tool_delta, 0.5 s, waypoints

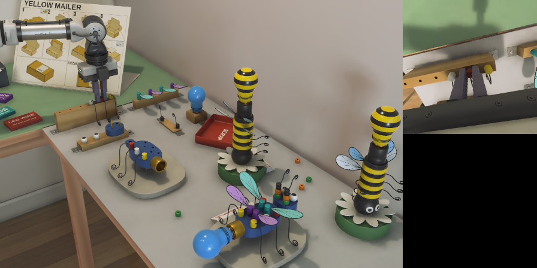R -315 658 1336, -2 100 3, 82 0 58, 11. Base. Camera 1493, 0 51 86, 100 0 0

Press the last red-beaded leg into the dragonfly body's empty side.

R482499454501500488489 B500500500
